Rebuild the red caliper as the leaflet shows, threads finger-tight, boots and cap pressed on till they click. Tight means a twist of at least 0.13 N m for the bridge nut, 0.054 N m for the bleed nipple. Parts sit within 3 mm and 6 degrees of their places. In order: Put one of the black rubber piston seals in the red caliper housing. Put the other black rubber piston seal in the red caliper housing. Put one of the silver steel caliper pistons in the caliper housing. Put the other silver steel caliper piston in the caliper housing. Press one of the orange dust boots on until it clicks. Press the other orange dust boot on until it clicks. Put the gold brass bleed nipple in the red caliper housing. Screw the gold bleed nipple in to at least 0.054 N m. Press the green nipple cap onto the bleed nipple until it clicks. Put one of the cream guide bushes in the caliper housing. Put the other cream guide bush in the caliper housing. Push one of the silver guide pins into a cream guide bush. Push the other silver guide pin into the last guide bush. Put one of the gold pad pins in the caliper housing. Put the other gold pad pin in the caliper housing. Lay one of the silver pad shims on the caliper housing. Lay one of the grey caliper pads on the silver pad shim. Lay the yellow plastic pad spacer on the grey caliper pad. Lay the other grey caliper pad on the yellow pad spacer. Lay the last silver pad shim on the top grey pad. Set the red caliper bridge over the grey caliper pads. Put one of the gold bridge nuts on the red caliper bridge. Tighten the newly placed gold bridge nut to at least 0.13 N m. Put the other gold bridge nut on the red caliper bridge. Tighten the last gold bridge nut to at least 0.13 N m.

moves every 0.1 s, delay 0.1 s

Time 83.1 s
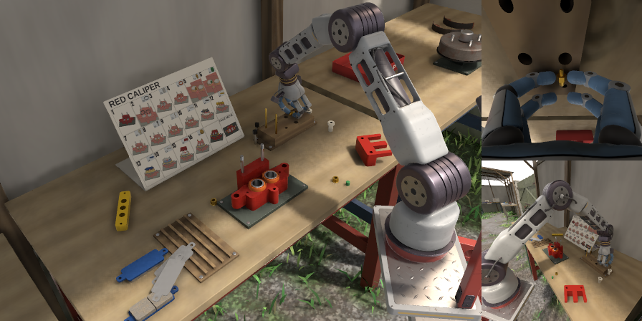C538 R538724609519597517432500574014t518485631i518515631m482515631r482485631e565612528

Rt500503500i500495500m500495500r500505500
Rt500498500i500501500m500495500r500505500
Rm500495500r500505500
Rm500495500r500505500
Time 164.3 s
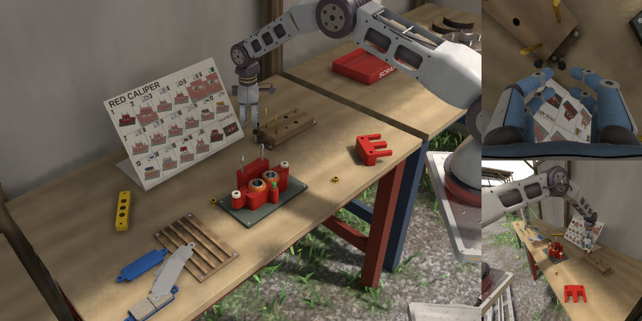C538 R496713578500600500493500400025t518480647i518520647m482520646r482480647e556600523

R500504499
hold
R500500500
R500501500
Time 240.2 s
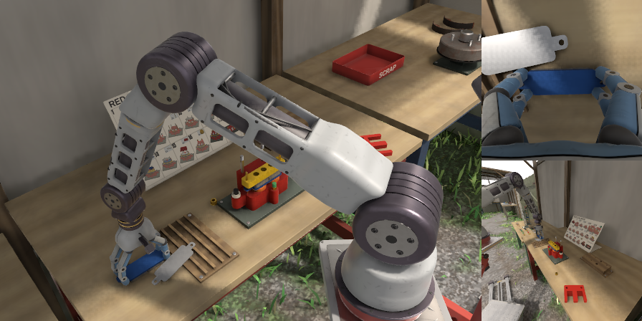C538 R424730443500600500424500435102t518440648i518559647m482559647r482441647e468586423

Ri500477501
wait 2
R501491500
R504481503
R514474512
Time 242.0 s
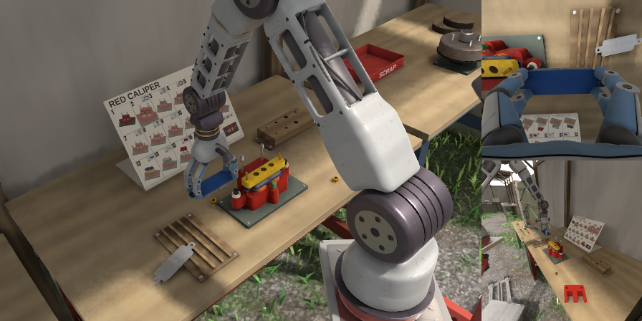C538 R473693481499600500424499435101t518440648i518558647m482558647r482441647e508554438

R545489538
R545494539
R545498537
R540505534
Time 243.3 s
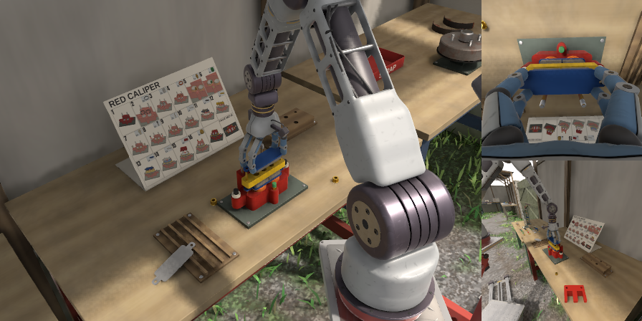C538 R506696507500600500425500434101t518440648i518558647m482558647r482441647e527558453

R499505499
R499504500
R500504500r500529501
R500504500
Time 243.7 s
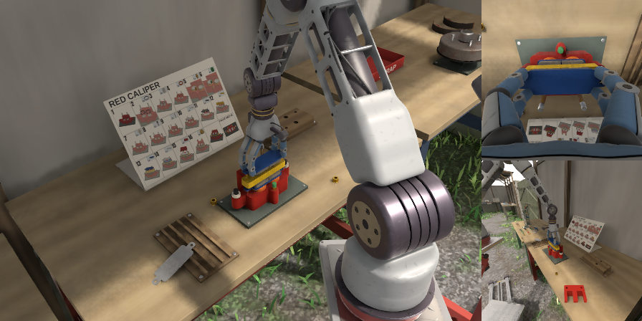C538 R505698506500600500424500435101t518440648i518558647m482558647r482441647e526559455

hold
hold
hold
R500502500
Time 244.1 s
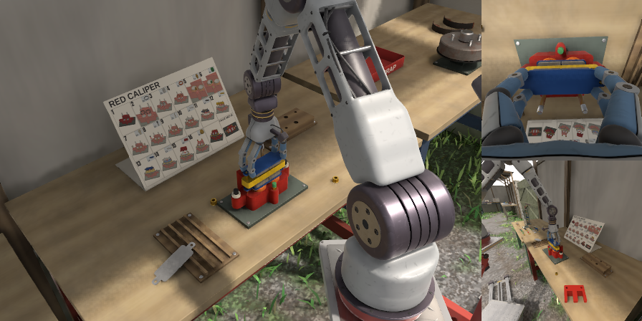C538 R505699506500600500424500435101t518440648i518558647m482558647r482441647e526560455

R500505500
R500506500
R500505500
hold
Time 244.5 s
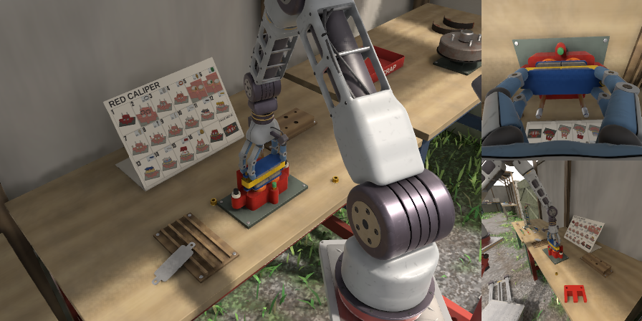C538 R505702506500600500424500435101t518440648i518558647m482558647r482441647e525561456

hold
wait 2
R500500500t500507500i500488501m500488501r500514501
Rt500500501i500500501m500500501r500500501
Rt500499500i500501500m500501500r500499500
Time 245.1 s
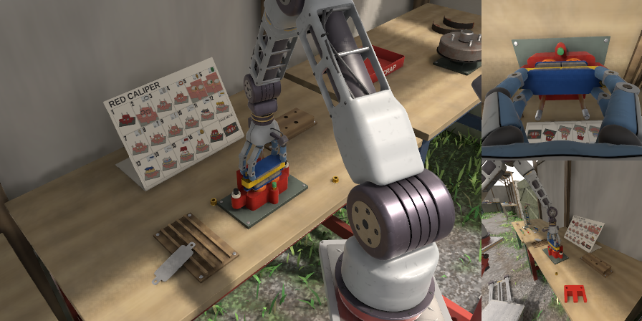C538 R505702506500600500424500435103t518440648i518559647m482559647r482440647e525561457

hold
Rt500499500i500501500m500501500r500499500
hold
Rt500495500i500504500m500504500r500496500
Rt500496499i500504500m500504500r500496500
Rm500504500
Ri500502500
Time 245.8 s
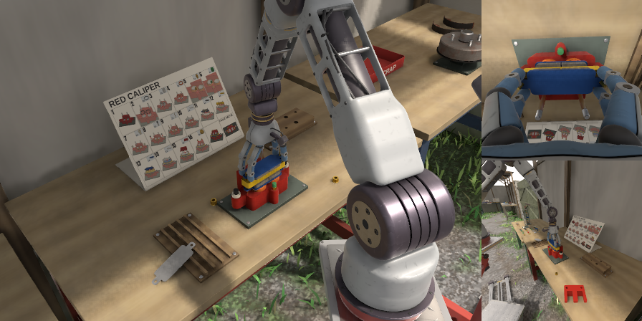C538 R505702506500600500424500435113t518434648i518564647m482564647r482435647e525561457

R500495500i500501499m500501499
R500487500
R496479495
R488474486500499500500i500501500m500501500
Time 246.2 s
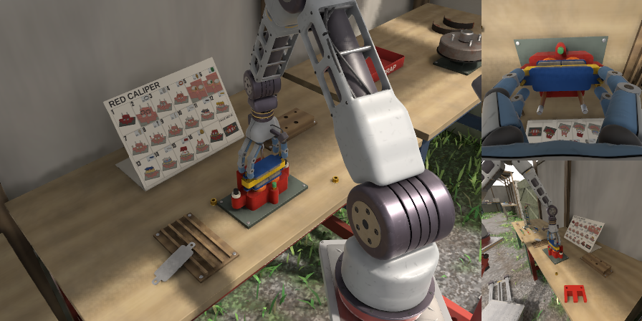C538 R505699506500600500424500435115t518434647i518565647m482565647r482434647e526560455

R478478475500498500500t500504500i500497500m500497500r500503500
R468489465500498500500t500505500i500495500m500494500r500504500
R462500458500498500500m500495500r500504500
R460506456500497499500t500503500i500496500m500496500r500504500
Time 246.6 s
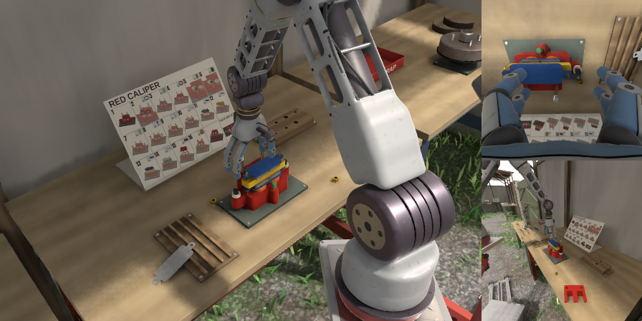C538 R494691495500600500426500433108t518438647i518562647m482562646r482437647e522553446

R460510456501497499500r500503500
R461514457502497499500t500502500
R463518458502498498500i500493501m500493501r500506501
R463521459502498497500t500499500i500499500m500499500r500501500
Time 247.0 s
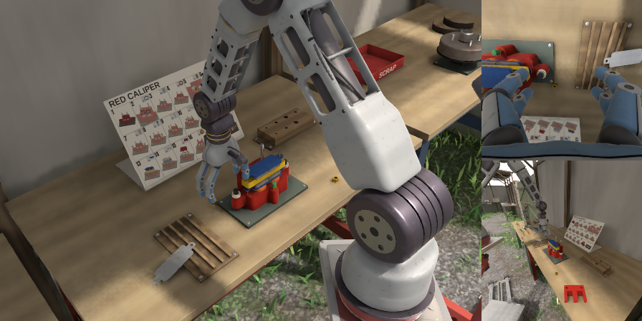C538 R476696477502600503429504430102t518441647i518559647m482559646r482440647e510553438

R463524459502497497500t500501500i500497500m500497500r500503500
R463525459502497498500t500500499i500503499m500503499r500498499
R464525460502498498500m500502500
R464525460503498497500i500503500
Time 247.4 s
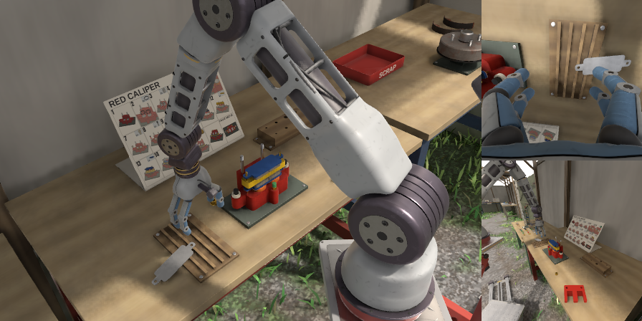C538 R460707460507600506432509427099t518441647i518557647m482557646r482443647e494560430

R466525463503498497500
R470525467502498497500
R479522476501498498500
R489520487
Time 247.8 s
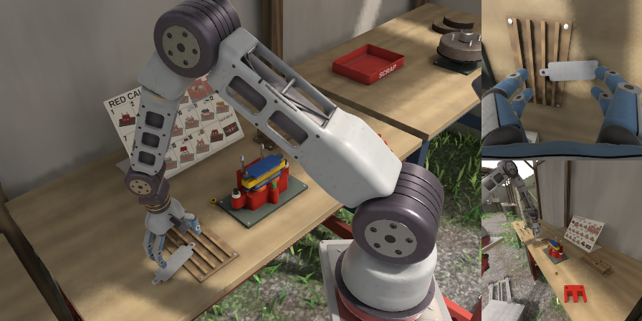C538 R446717445512599510435516426102t518441646i518559647m482559647r482441646e478570421

R496514495
R499507499
hold
hold
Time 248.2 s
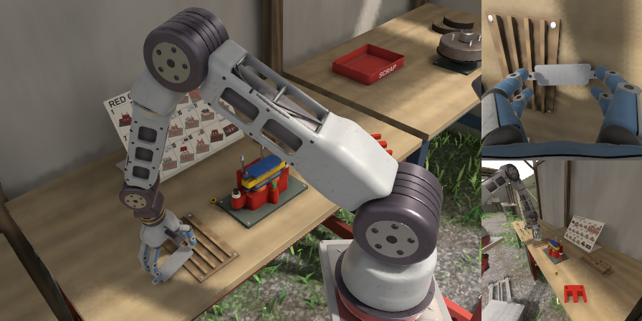C538 R444722443512599510435516426102t518441646i518559647m482559647r482441646e474575419

hold
R499507500500500499500
R499514500
R500516501499500499500
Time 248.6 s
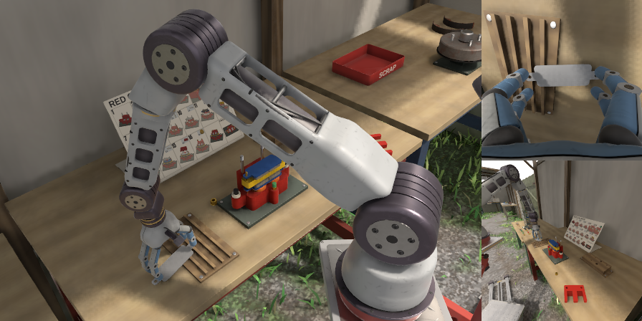C538 R444724443513599510435516426102t518441646i518559647m482559647r482441646e473576420

R501513501
R500508501
hold
hold
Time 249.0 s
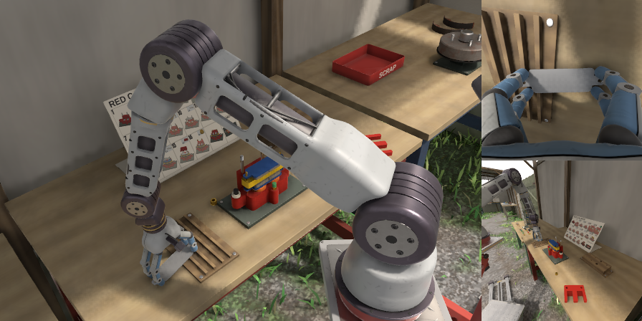C538 R444729444513599509435516425102t518441646i518559647m482559647r482441646e471580421

Rt500504500i500498500m500498500r500502500
Rt500507500i500495500m500495500r500506500
Rt500510500i500492500m500491500r500509500
Rt500499500i500495500m500501500r500501500
Rt500505501i500490501m500490501r500511501
Rt500505501i500489501m500488501r500512501
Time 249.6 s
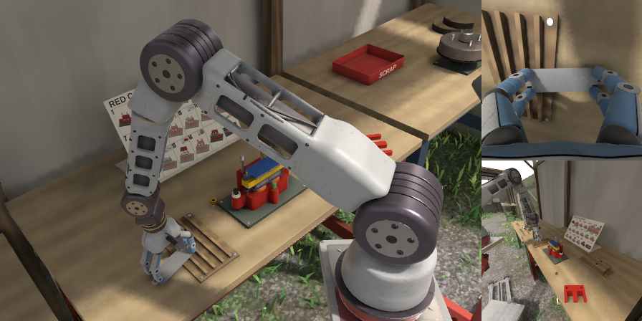C538 R444728444513599509435516425092t518446646i518554646m482556647r482445646e471580421

Rt500508501i500488501m500486501r500514501
Rt500508500i500488500m500487500r500514500
Rt500508500i500487500m500487500r500515500
Rt500509500i500485500m500485500r500517500
Rt500510500i500484500m500483500r500519500
R501501500t500511500i500482500m500482500r500520500
R501493501t500512499i500480499m500480499r500522499
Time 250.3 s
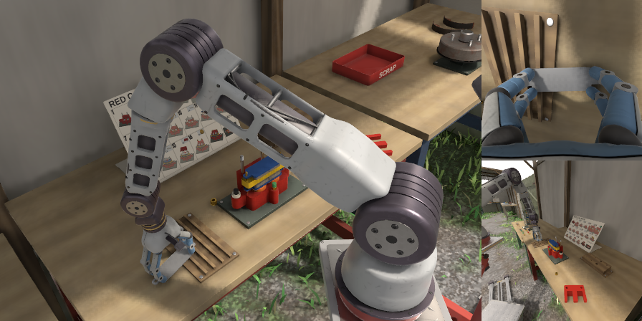C538 R444728444513599510435516425084t518450647i518551647m482550647r482448647e471580421

R503483503t500513499i500479499m500479499r500523499
R511473511499501501500t500514499i500477498m500477498r500525498
R519468521498502503500t500515499i500476498m500476498r500526498
R526464529497502504500t500516499i500474498m500474498r500528498
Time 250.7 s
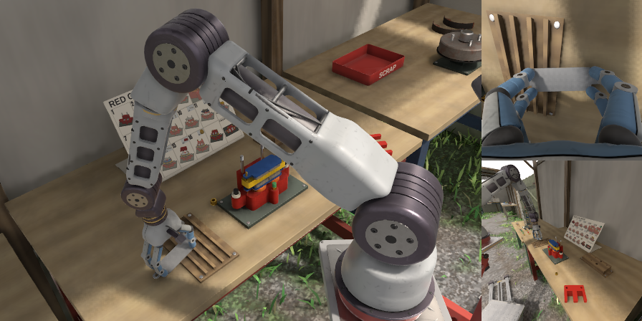C538 R446722445513599509435515426084t519450647i518550647m482550647r482448647e475574422

R529463533497502504500t500517499i500473497m500473497r500529497
R531464535497502504500t500511499i500473497m500473497r500533497
R532465536497502504500t500505500i500474497m500474497r500537497
R533468537498502503500t500501500i500478497m500478497r500534497
